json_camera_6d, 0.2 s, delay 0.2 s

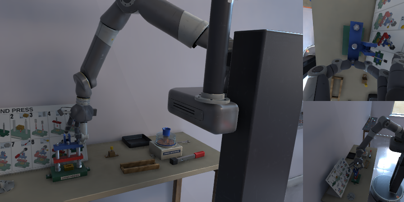R -326 181 1065, -15 97 19, -51 -25 82, 6, tips 0 -18 158, 30 118 163, 0 12 159, -30 119 162. Base. Camera 558, 5 -98 -20
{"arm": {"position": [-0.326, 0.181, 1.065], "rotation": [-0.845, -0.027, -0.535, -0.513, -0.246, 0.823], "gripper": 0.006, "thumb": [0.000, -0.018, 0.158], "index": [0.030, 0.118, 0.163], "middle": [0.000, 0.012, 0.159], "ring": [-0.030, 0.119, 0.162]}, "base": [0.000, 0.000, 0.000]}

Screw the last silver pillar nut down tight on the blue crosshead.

{"arm": {"position": [-0.325, 0.182, 1.065], "rotation": [-0.945, -0.202, 0.257, 0.288, -0.146, 0.946], "gripper": 0.000, "thumb": [0.000, -0.013, 0.156], "index": [0.030, 0.120, 0.161], "middle": [0.000, 0.007, 0.157], "ring": [-0.030, 0.114, 0.165]}, "base": [0.000, 0.000, 0.000]}
